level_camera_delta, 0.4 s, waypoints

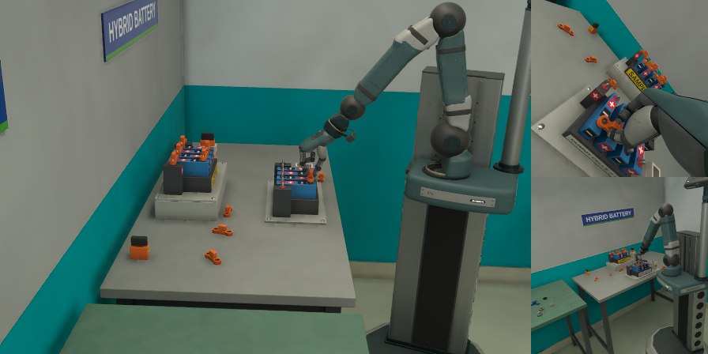R 158 666 1853, 1 100 10, -100 0 2, 1, tips 16 36 124, 17 59 125, 7 45 63. Base. Camera 798, 1 35 94, 100 -3 0

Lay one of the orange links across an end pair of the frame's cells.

R500510500500500500499t502527488i504472486m500500501 B500500500
